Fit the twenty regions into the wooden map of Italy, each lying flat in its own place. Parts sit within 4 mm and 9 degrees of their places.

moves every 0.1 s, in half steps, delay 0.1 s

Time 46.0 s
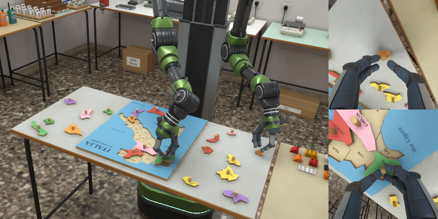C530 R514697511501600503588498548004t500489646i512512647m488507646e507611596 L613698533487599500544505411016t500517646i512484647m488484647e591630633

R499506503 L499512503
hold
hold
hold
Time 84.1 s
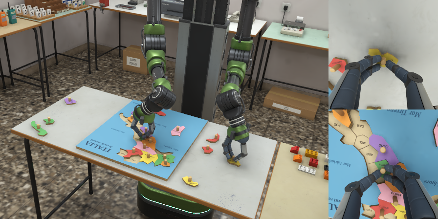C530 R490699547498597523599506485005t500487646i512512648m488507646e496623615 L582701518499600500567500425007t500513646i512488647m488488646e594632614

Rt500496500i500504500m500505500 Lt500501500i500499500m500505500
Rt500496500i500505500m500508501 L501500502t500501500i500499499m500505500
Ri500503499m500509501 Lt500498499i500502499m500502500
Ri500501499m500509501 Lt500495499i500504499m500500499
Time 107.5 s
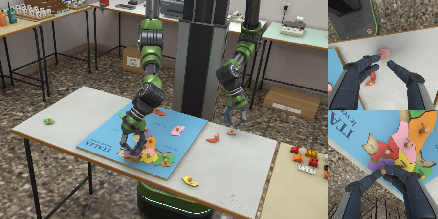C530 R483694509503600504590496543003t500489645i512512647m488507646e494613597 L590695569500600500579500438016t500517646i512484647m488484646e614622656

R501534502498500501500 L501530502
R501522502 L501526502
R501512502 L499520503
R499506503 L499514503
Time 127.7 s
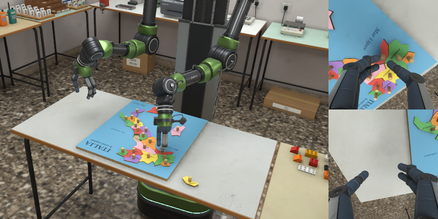C530 R420674588500600500582500443066t500458646i512540647m488541647e486631647 L511693521498600504513504401015t500517645i512484646m488485647e572626596

L552484424497486499500
L565488404496482497500
L572492392496480497500
L578496385496478497500
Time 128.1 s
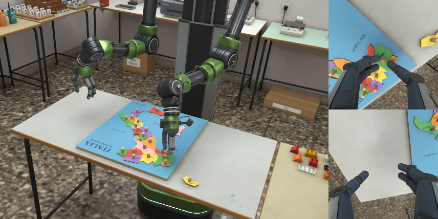C530 R420674588500600500582500443066t500458646i512540647m488541647e486631647 L518691510498600503520503402016t500517645i512484646m488484647e572625591

L576502390497478499500
L569506400497480499500
L557508419496484500500
R502498504 L544508439496488497500
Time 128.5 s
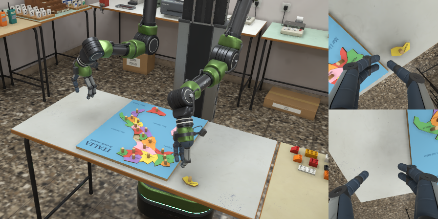C530 R420674588500600500582500443066t500458646i512540647m488541647e486631647 L530691492499600502532502405016t500517645i512484646m488484647e571620580

L528506462497492499500
L515502480
hold
hold
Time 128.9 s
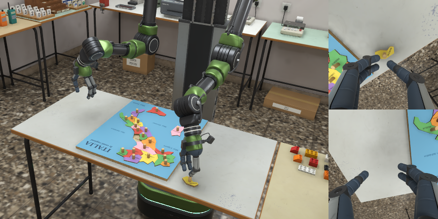C530 R420674589500600500582500443066t500458646i512540647m488541647e486631647 L535692484500600500537501407016t500517645i512484646m488484647e570617574

hold
L503510501
L504520503
L504530503
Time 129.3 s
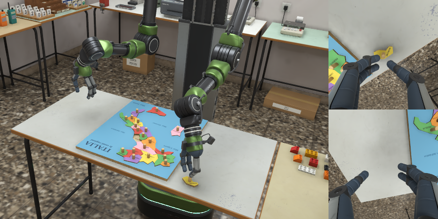C530 R420674589500600500582500443066t500458646i512540647m488541647e486631647 L536693483500600500537500407016t500517645i512484646m488484647e570617573

L502532504
L501530502
L501526502
L501518502
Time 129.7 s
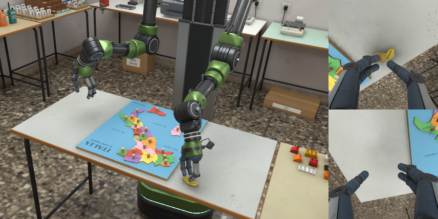C530 R420674589500600500582500443066t500458646i512540647m488541647e486631647 L536698484500600500537500407016t500517645i512484646m488484647e570616572

L501512502
hold
hold
L503500501
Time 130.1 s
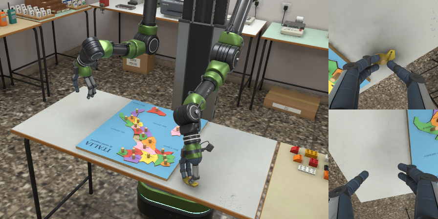C530 R420674589500600500582500443066t500458646i512540647m488541647e486631647 L536701484500600500537500407016t500517645i512484646m488484647e569615571

hold
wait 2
L501498502t500495500i500505500m500505500
hold
Lt500495500i500505500m500505500
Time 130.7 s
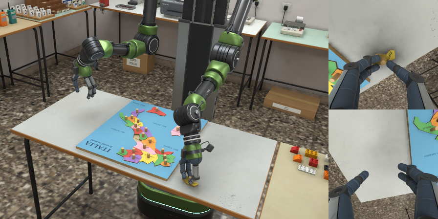C530 R420674589500600500582500443066t500458646i512540647m488541647e486631647 L536701483500600500537500407011t500514645i512487647m488486647e569615571

Lt500495500i500505500m500505500
Lt500501500i500500499m500505500
Lt500501500m500505500
Lt500497499i500503499m500501499
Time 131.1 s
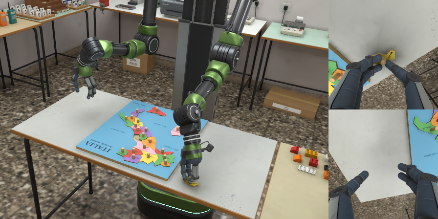C530 R420674589500600500582500443066t500458646i512540647m488541647e486631647 L536701483500600500537500407006t500513646i512488647m488492647e569615571

Lt500495498m500500499
L501486502
L501466502t500497499i500504499
L497448508500502500500
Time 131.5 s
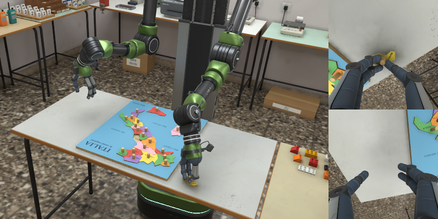C530 R420674589500600500582500443066t500458646i512540647m488541647e486631647 L536700483500600500537500407003t500511645i512488647m488493646e569615571

L490440516500504500500
L474444535500508500500
L457454554501512497500
L441464575501516497500
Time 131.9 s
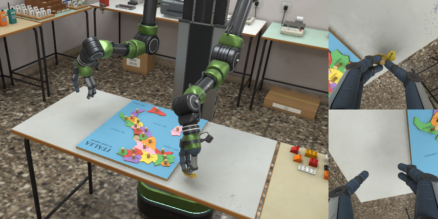C530 R420674589500600500582500443066t500458646i512540647m488541647e486631647 L532690488500600500534500406003t500511645i512488647m488493646e571619577

L425474592502520499500
L415484605502522499500
L409488611504524498500
L408492613504524498500
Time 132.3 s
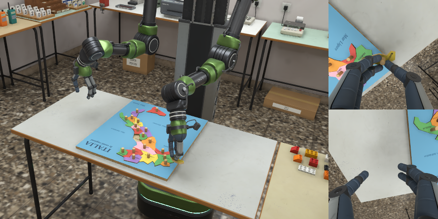C530 R420674589500600500582500443066t500458646i512540647m488541647e486631647 L519687503501600501522500403003t500511645i512488647m488493646e569623586

L408496613504524500500
L408498613504524500500
L408502613504526500500
L408504613504526500500
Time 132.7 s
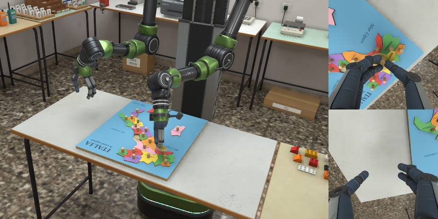C530 R420674589500600500582500443066t500458646i512540647m488541647e486631647 L506687519502600502511502401003t500511645i512488647m488493646e568624592

L407508611504526500500
L414510606503524501500
L422510596503522501500
L436510580503518501500
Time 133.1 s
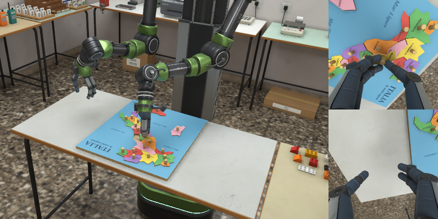C530 R420674589500600500582500443066t500458646i512540647m488541647e486631647 L489688539503600503495504400003t500511645i512488647m488493646e563624598

L452508561503512501500
L469504542502508499500
hold
hold
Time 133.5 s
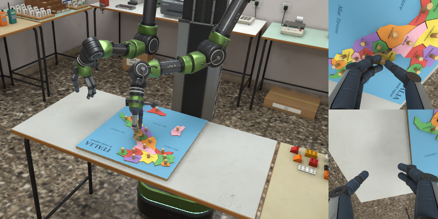C530 R420674589500600500582500443066t500458646i512540647m488541647e486631647 L482689547504600504489505401003t500511645i512488647m488493646e559623600

L501498502501500502500
hold
hold
L503516501503496501500
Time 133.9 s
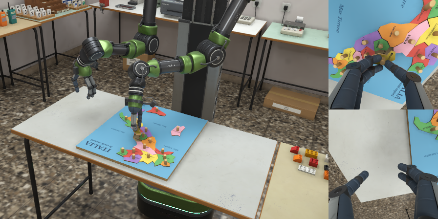C530 R420674589500600500582500443066t500458646i512540647m488541647e486631647 L482689547503600505489505401003t500511645i512488647m488493646e559623600

L504534498503492501500
L504546498
L504546500
L503536501
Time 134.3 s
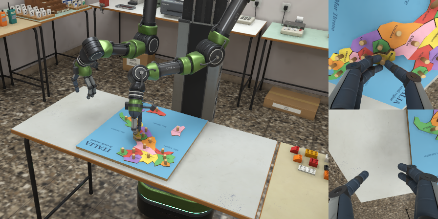C530 R420674589500600500582500443066t500458646i512540647m488541647e486631647 L482696547503600506492506401003t500511645i512488647m488493646e558622599

L503522501
L501512502500500500500
L503506501
L501504502
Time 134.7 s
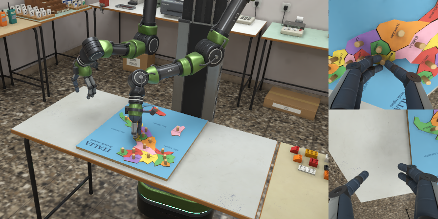C530 R420674589500600500582500443066t500458646i512540647m488541647e486631647 L482699547503600506492506401003t500511645i512488647m488493646e557622599

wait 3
Lt500499500
Li500501500
Lt500501500i500499500m500499500
Lt500502500i500498500m500497500
Lt500504500i500496500m500496500
L503498501t500505500i500495500m500495500
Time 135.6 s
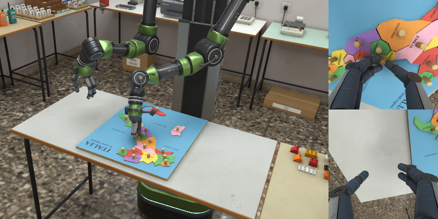C530 R420674589500600500582500443066t500458646i512540647m488541647e486631647 L482699547503600506492507401008t500513646i512486647m488491646e557621599

Lt500511500i500489500m500487501
Lt500518500i500483499m500479501
Lt500524500i500477499m500474501
Lm500480500
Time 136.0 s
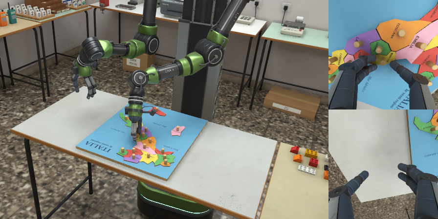C530 R420674589500600500582500443066t500458646i512540647m488541647e486631647 L482699547503600506492506401036t500527646i512473647m488475647e557622599

hold
Li500496500
Lt500502500
Lm500499500
L503494501
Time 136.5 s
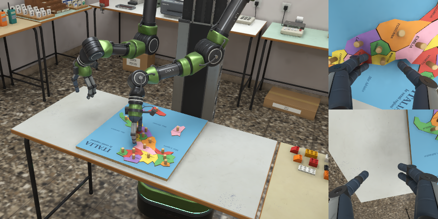C530 R420674589500600500582500443066t500458646i512540647m488541647e486631647 L482699547503600506492506401065t500542646i512459647m488460647e557622599

L503476501
L504454500
L513438498
L526432494
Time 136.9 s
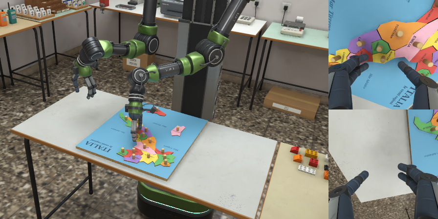C530 R420674589500600500582500443066t500458646i512540647m488541647e486631647 L482695547503600506492506400066t500542646i512459647m488460647e558622599

L551438486
L573446480498500501500
L598456473
L613464468498500501500
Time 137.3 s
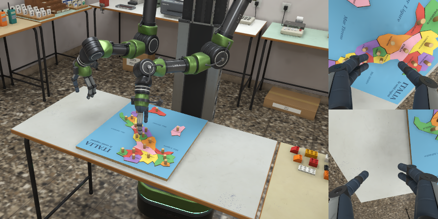C530 R420674589500600500582500443066t500458646i512540647m488541647e486631647 L490685544503600506492506400066t500542646i512459647m488460647e564625601

L623468465498500501500
L627472463496500502500
L629474464
L628476462
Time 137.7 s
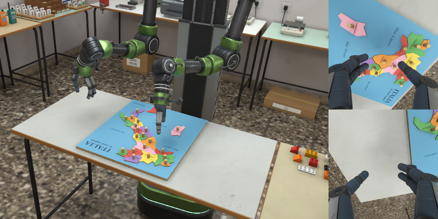C530 R420674589500600500582500443066t500458646i512540647m488541647e486631647 L510680538501600504492505400066t500542646i512459647m488460647e577629605

L628478462496500500500
L628480462
L629484464496500500500
L629486464496500502500
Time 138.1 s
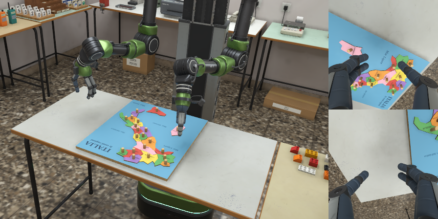C530 R420674589500600500582500443066t500458646i512540647m488541647e486631647 L533677531501600503492503400066t500542646i512459647m488460647e590631612

L629488464
L627488463496500502500
L618492468
L603494470
